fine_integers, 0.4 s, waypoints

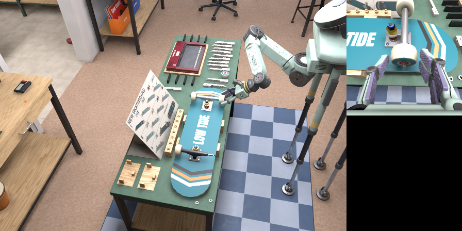R 643 207 115, 76 1 -65, 1 -100 0, 64. Base. Camera 552 1506 1346, 21 -66 -72, -97 -23 -7
64254,20710,11530,-28493,-154,-13116,6368,0,0,0

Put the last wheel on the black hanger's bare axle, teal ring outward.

61483,18321,15873,-27938,578,-12565,6371,17,7,0
